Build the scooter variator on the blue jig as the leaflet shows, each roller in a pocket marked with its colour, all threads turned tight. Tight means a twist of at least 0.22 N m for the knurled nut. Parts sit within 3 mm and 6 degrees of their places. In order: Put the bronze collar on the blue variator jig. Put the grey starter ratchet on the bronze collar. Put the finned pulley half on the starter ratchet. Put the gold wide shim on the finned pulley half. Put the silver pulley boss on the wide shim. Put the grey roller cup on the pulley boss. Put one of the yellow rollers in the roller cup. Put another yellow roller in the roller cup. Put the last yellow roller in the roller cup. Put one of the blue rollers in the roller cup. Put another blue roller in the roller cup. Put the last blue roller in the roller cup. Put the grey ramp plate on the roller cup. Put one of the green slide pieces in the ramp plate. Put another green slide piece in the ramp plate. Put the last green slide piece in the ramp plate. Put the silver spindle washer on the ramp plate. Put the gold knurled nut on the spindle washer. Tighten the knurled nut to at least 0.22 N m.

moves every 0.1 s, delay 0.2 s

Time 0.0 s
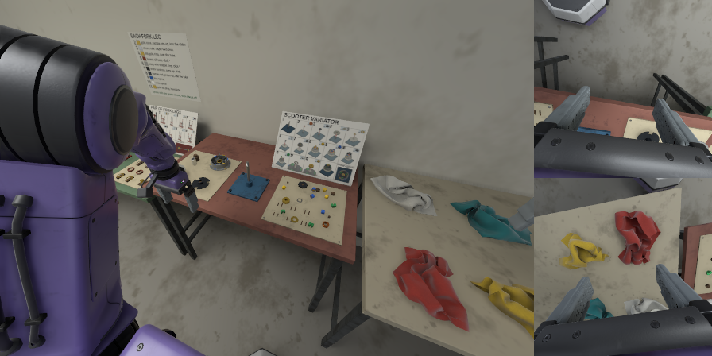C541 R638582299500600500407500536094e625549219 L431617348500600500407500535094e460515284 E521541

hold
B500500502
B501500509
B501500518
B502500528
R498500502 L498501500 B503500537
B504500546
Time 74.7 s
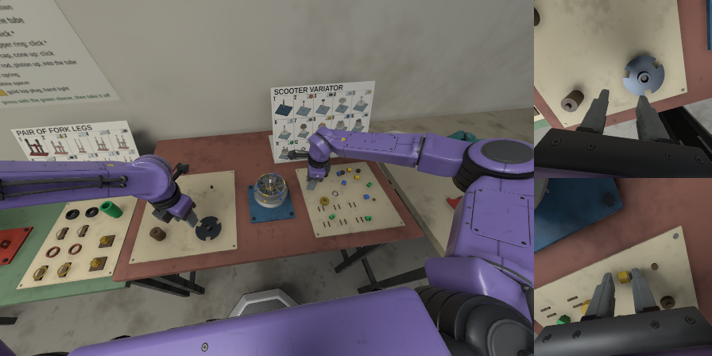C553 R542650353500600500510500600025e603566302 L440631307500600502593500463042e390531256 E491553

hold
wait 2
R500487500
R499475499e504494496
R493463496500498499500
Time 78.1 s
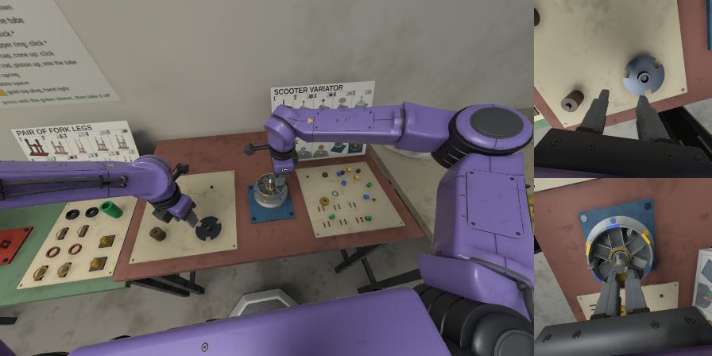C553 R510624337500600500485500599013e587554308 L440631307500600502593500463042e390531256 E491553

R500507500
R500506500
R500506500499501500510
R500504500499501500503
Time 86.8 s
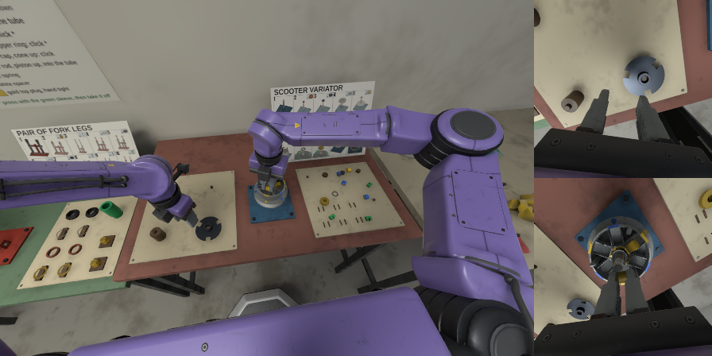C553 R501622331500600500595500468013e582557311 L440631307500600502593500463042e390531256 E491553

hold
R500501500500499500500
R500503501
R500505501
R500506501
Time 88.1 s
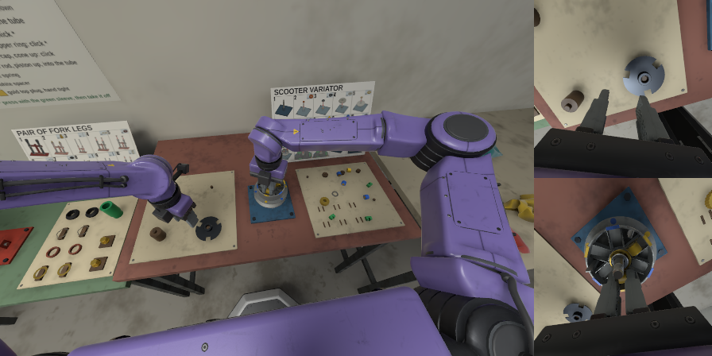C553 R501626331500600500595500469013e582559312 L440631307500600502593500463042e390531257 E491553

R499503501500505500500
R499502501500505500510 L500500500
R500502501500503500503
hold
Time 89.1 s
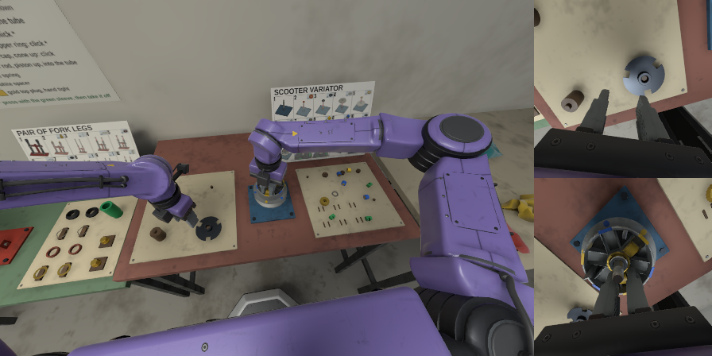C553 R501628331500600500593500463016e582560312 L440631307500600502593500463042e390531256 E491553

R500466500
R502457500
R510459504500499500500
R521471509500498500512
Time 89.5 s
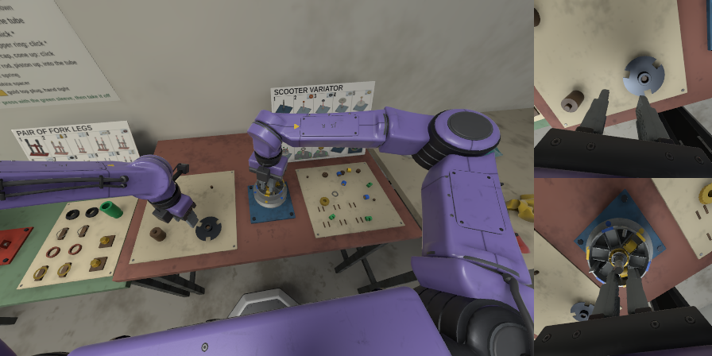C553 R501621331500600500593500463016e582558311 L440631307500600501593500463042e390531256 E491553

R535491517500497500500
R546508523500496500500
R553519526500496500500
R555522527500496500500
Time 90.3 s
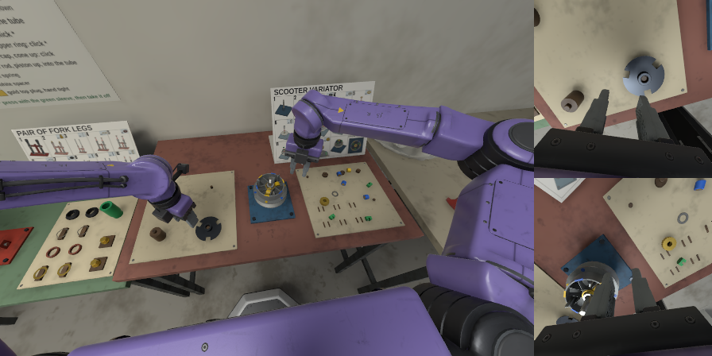C553 R528619344499600500596501470028e599557303 L440631307500600502593500463042e390531256 E491553

R554521527500496499500
R554521526501496500500
R555520526501495500500
R555521526501495500500
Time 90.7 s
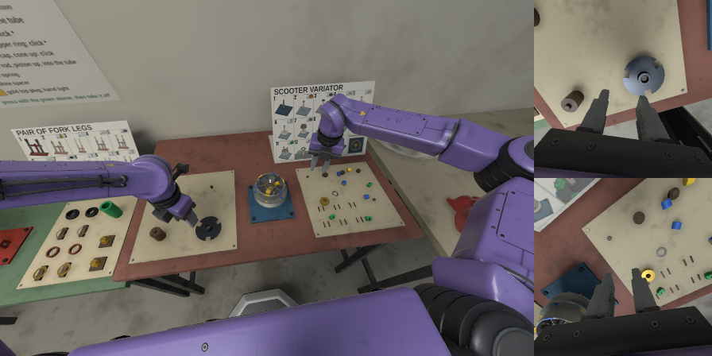C553 R547626354500600500597500476028e607561298 L440631307500600502593500463042e390531256 E491553

R554521527500496499500
R553521526500496499500
R550519525500496499500
R545517522501496500500
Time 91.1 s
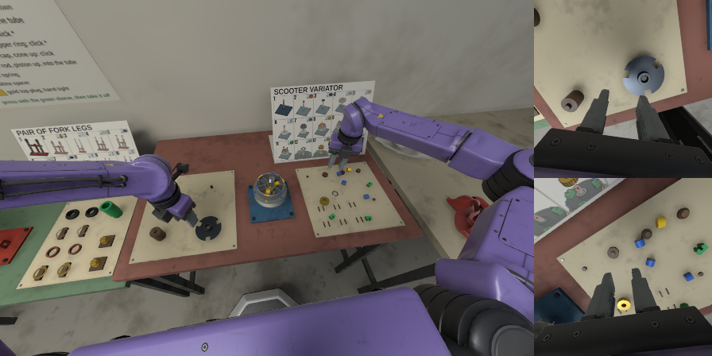C553 R566634363499600500598501481028e612565294 L440631307500600502593500463042e390531256 E491553

R537514519501497500500
R530511514501498500500
R521508511
R513504507
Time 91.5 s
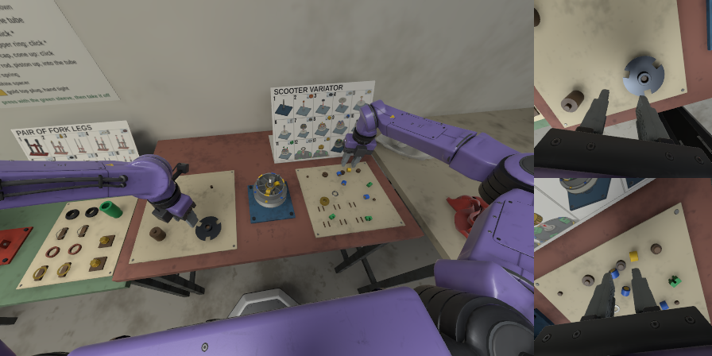C553 R581640371499600500599501485028e612567294 L440631307500600502593500463042e390531256 E491553

R506502503
hold
R501500500500499500500
hold
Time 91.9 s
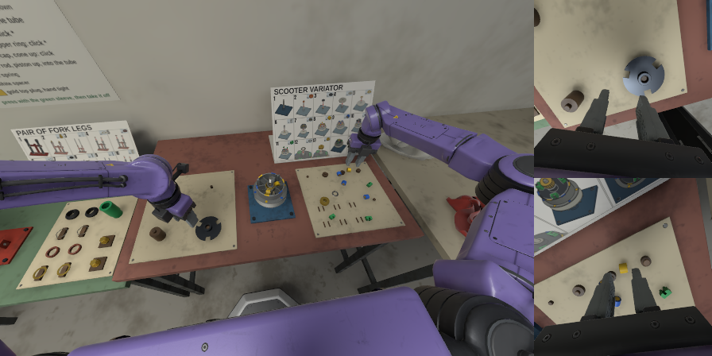C553 R586641373499600500599501486028e612568295 L440631307500600502593500463042e390531256 E491553

hold
hold
R499507500500501500500
R499514500500502499500
R499521500500503499500
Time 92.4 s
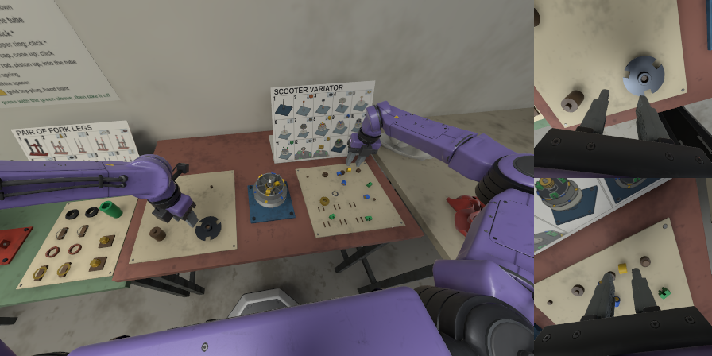C553 R586641373499600500599501487028e612568295 L440631307500600502593500463042e390531256 E491553

R500521500
R500516500
R500509500
hold
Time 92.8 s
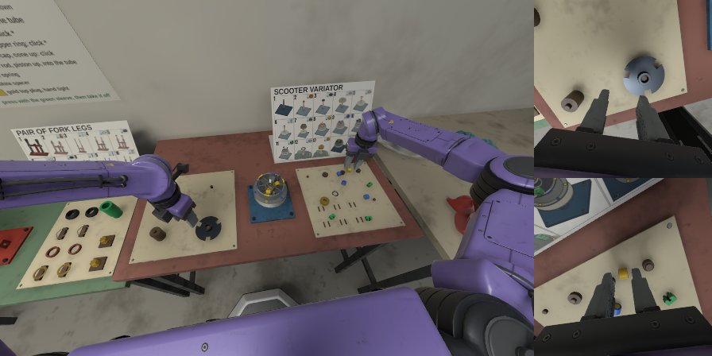C553 R586647373500600500599500484028e611570296 L440631307500600502593500463042e390531256 E491553

hold
hold
R500500500500500500472
hold
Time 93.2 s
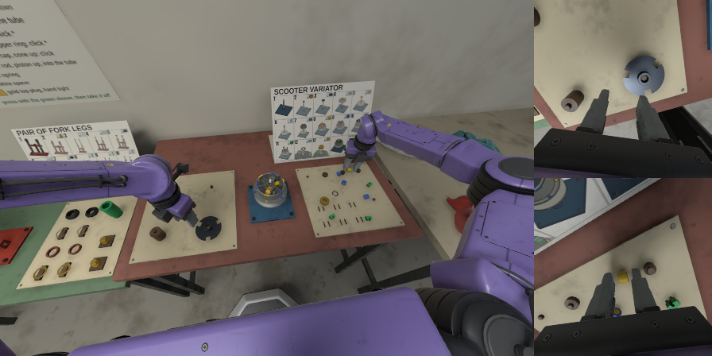C553 R586649373500600500599500484028e611571296 L440631307500600502593500463042e390531256 E491553

hold
hold
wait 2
R500487499
R497475498
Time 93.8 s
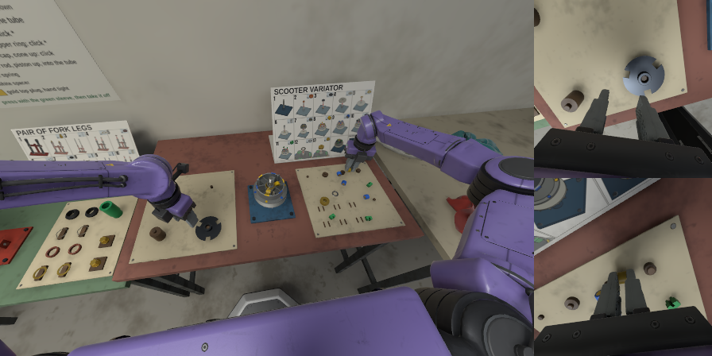C553 R586650373500600500599500484013e611571296 L440631307500600502593500463042e390531256 E491553

R486466495500496500500
R473468490499491500500
R457472484499486500500
R446476481499483500500
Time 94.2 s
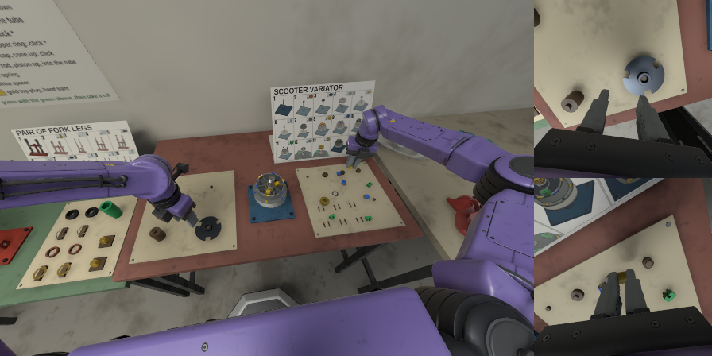C553 R585643372500600501599500485013e612568295 L440631307500600501593500463042e390531256 E491553

R441477479500481500500
R439477478500481501500e490491508
R439477478500481501500
R439478478499481501500
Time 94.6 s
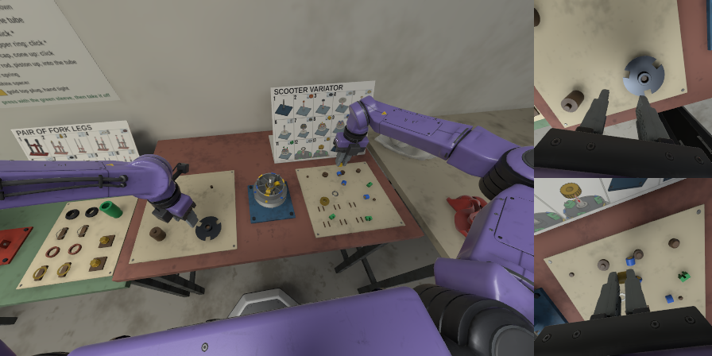C553 R568634366501600500600499504013e610564295 L440631307500600501593500463042e390531256 E491553

R439478479499480500500
R439477478499480500500
R439477478500480500500
R440477478500481500500
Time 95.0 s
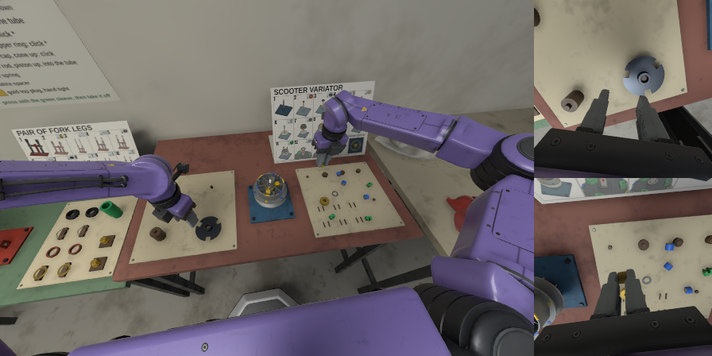C553 R547626359500600500596500527013e605560299 L440631307500600501593500463042e390531256 E491553

R439477478500481501500
R439477479500481501500
R440478479500481501500
R442480479500481500500
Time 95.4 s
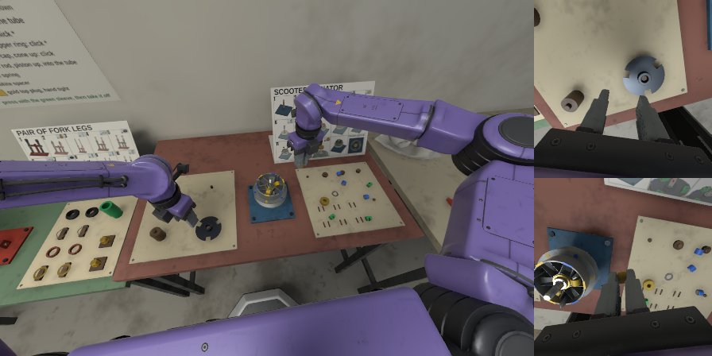C553 R525618351501600500587499549013e595555305 L440631307500600502593500463042e390531256 E491553

R448489481500483500500
R457500484500486500500
R473517490500492501500
R487528496500496501500
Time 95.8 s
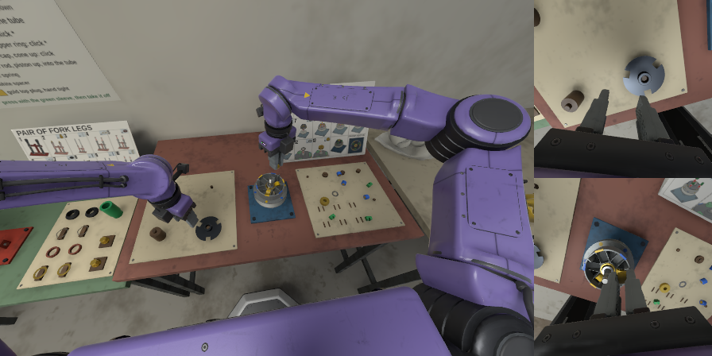C553 R505611344501600500574499568013e581550309 L440631307500600502593500463042e390531256 E491553

R498531499
R501524500
R501514500
hold
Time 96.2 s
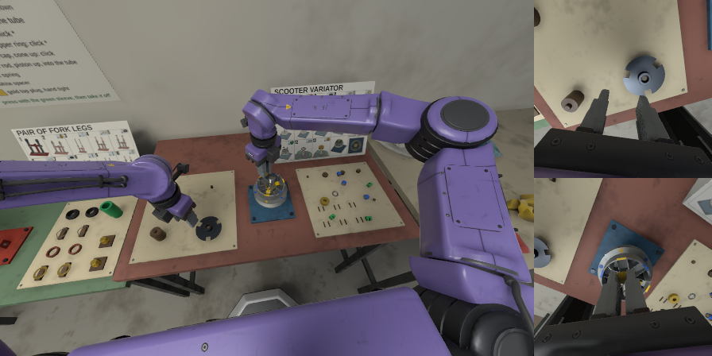C553 R498619341500600500568500573013e576553312 L440631307500600502593500463042e390531256 E491553

hold
hold
hold
R500500500500501500500
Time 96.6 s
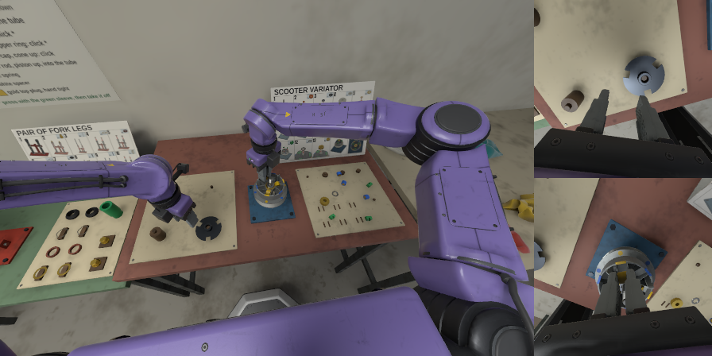C553 R498622341500600500568500573013e576555312 L440631307500600502593500463042e390531256 E491553

R500502501500502500500
R500503501
R500505501
R500506500
R500506500
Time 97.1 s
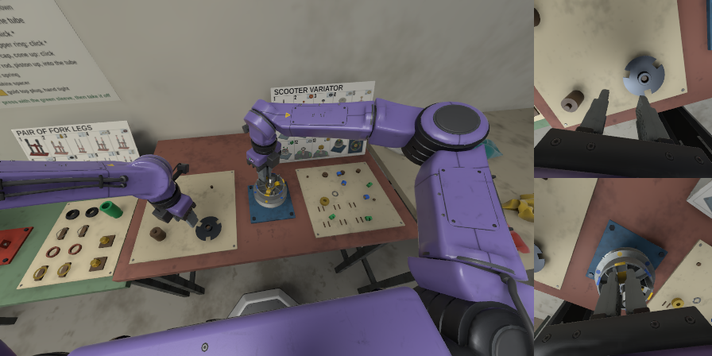C553 R498623342500600500569500572013e576555312 L440631307500600502593500463042e390531256 E491553

R500506500
R500506500
R500506500500501500500
R500506500500502500500
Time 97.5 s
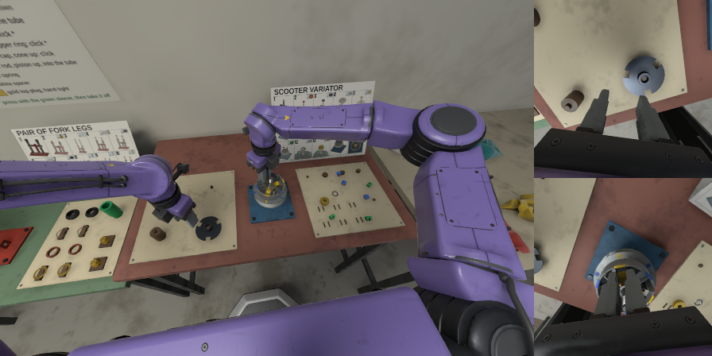C553 R498625342500600500569500572013e576556313 L440631307500600502593500463042e390531256 E491553

R501505500500503500500
R501503500500504500500
R501502501500505500500
R501501501500506500500
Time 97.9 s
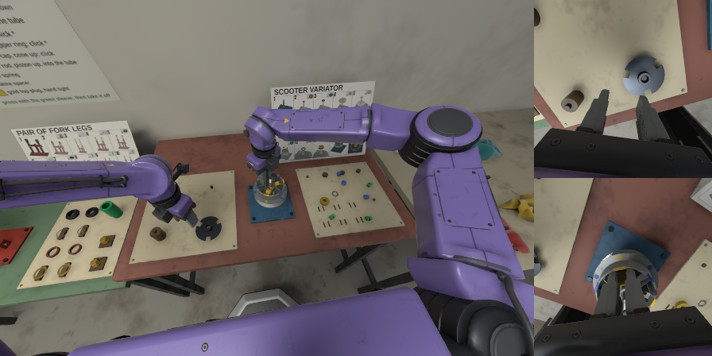C553 R498627342500600500571500570013e576557313 L440631307500600502593500463042e390531256 E491553

R501501501500507500500
R502500501500507500500
R501500501500505500510
R501500500500503500503
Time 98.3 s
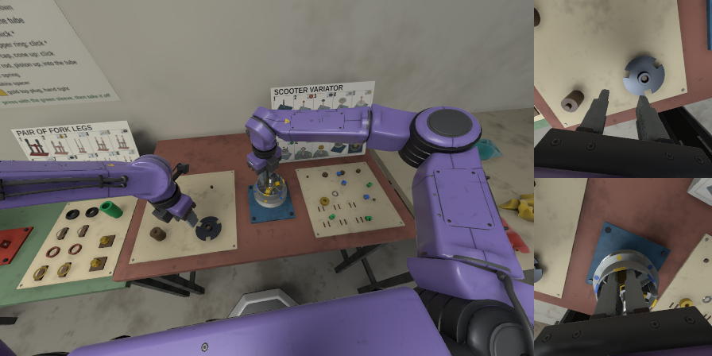C553 R498627342500600500576500565013e576558313 L440631307500600502593500463042e390531256 E491553

R500500500
hold
hold
hold
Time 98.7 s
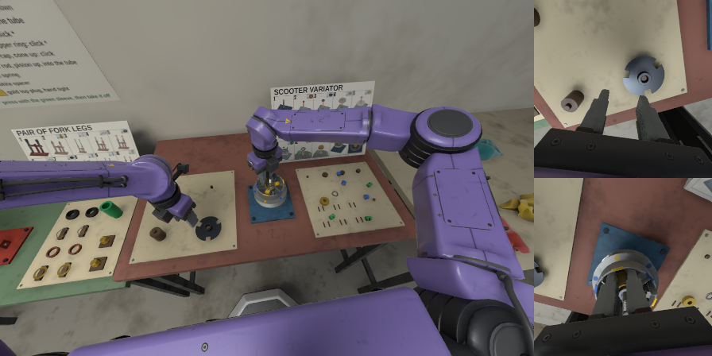C553 R498627342500600500579500562016e576558313 L440631307500600502593500463042e390531256 E491553

hold
hold
hold
hold
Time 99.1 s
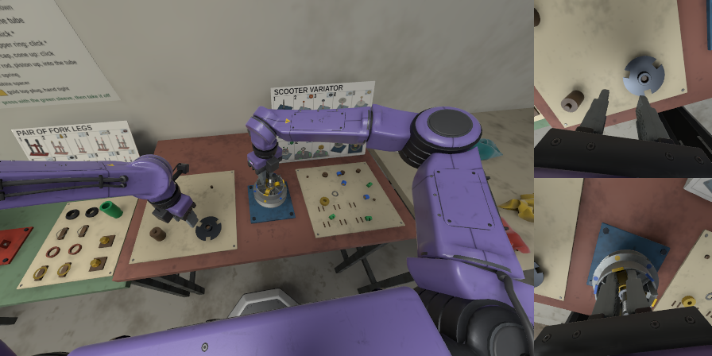C553 R498627342500600500579500562016e576558313 L440631307500600502593500463042e390531256 E491553

hold
R500492500
R500483500
R501469500500499500500
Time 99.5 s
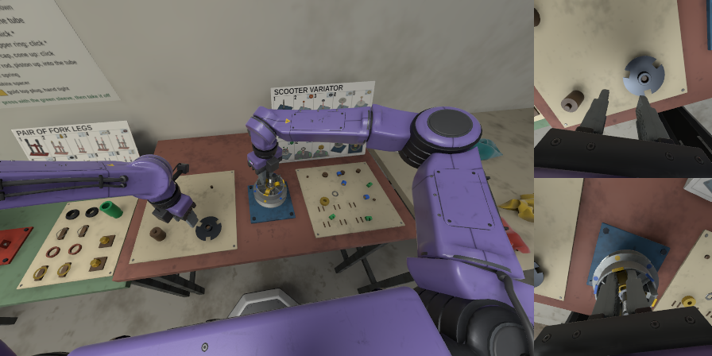C553 R498627342500600500579500562016e576558313 L440631307500600502593500463042e390531256 E491553

R505463501500498500500e505487495
R518468506500493500500e515488492
R534482511500488500512
R548500517500482500500
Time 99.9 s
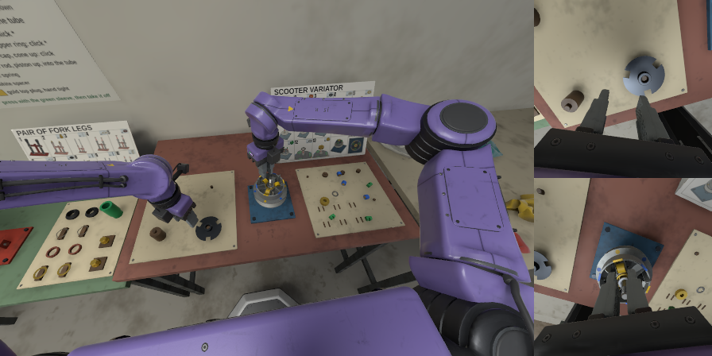C553 R499617343500600500578500563016e577554312 L440631307500600502593500463042e390531256 E491553

R556513519500480500500
R558521520500479500500
R558524519500479499500
R557525519500478499500
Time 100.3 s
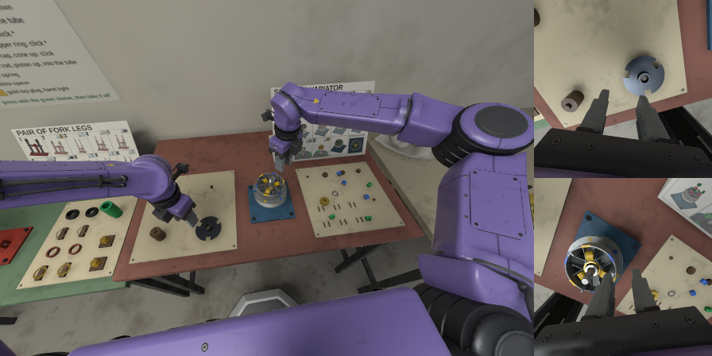C553 R516617348499600500563500578028e587553308 L440631307500600502593500463042e390531256 E491553

R557525520500478499500
R557525520500478500500
R557525520500479500500
R558525519500479500500
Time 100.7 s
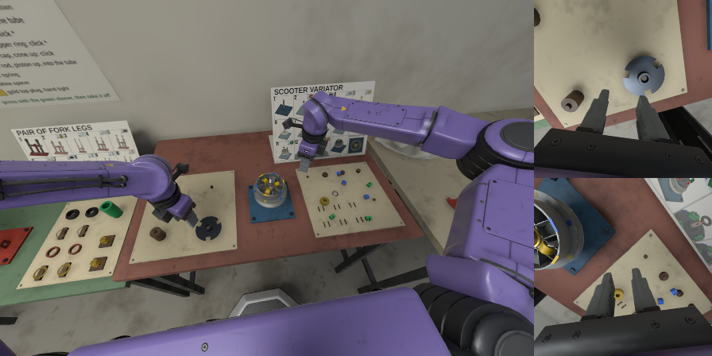C553 R536626355500600500540500592028e599557303 L440631307500600502593500463042e390531256 E491553

R557524519500479499500
R553523518500480499500
R548521516500482499500
R541517514500485500500
